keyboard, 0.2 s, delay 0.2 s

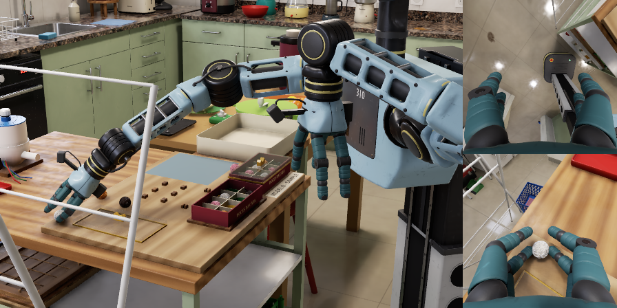R -421 660 1471, -69 72 -4, -6 0 100, 22, tips 18 -18 131, 19 20 131, -19 21 132, -19 -19 132. L 146 395 1019, 0 100 0, -23 0 97, 112, tips 19 66 131, 19 -66 131, -19 -66 131, -19 66 131. Base. Camera 708, 0 33 94, 100 0 0

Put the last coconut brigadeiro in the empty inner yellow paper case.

R> d2 r13 x1
